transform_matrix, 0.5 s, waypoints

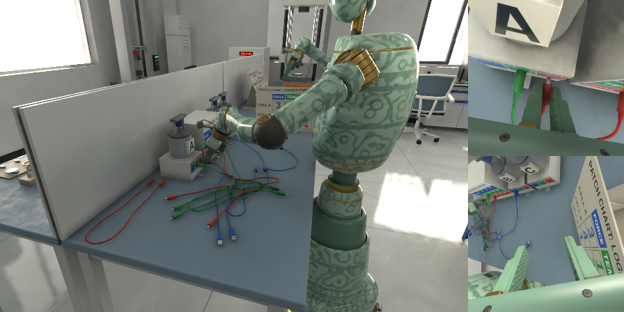R 353 -458 314, 35 55 -75, 26 -83 -49, 50. L 540 225 52, 46 1 -89, 2 -100 0, 12. Base. Camera 122 1119 499, 29 -87 -40, -95 -32 1
right matrix: 0.900 0.256 0.353 0.353 0.020 -0.832 0.554 -0.458 0.435 -0.491 -0.754 0.314; gripper: 0.050
left matrix: 0.889 0.021 0.458 0.540 0.020 -1.000 0.008 0.225 0.458 0.002 -0.889 0.052; gripper: 0.012
base: 0.000 0.000 0.000

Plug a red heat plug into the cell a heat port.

right matrix: 0.901 0.256 0.351 0.353 0.018 -0.830 0.558 -0.459 0.434 -0.496 -0.752 0.314
left matrix: 0.888 0.027 0.459 0.544 0.029 -1.000 0.003 0.224 0.459 0.011 -0.888 0.052; gripper: 0.000
